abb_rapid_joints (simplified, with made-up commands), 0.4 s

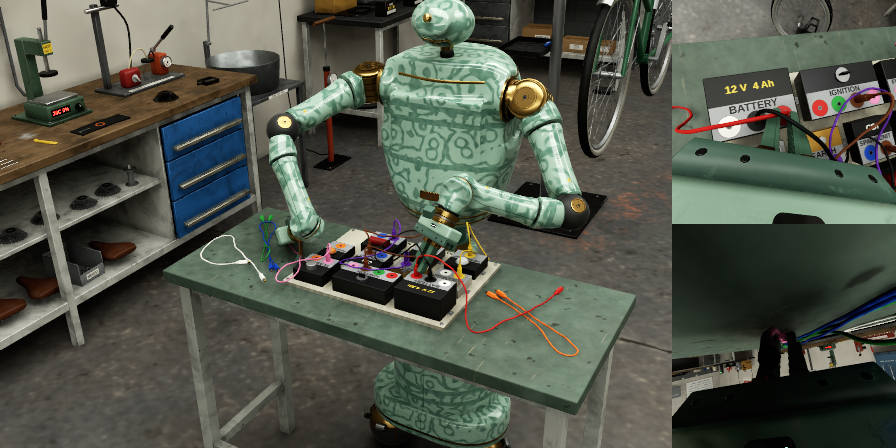R joints 82 27 -128 80 -139 126 136, 368 -350 875, -44 -69 -57, 84 -54 0, 11. L joints 33 36 -47 121 58 -95 63, 462 131 958, 51 -25 -82, -40 -92 3, 11. Torso joints 395. Base. Camera 1938 889 1877, -75 -51 -43, -54 84 -5
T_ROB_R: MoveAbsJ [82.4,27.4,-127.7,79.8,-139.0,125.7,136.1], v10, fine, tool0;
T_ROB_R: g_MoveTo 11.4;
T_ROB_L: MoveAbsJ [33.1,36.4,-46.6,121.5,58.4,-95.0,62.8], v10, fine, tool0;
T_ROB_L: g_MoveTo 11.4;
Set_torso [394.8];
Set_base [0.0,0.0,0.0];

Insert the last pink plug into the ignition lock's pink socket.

T_ROB_R: MoveAbsJ [82.3,27.8,-127.4,79.9,-139.1,125.2,136.4], v10, fine, tool0;
T_ROB_R: g_MoveTo 0.4;
T_ROB_L: MoveAbsJ [33.4,36.3,-46.5,121.4,59.0,-95.5,63.0], v10, fine, tool0;
T_ROB_L: g_MoveTo 26.4;
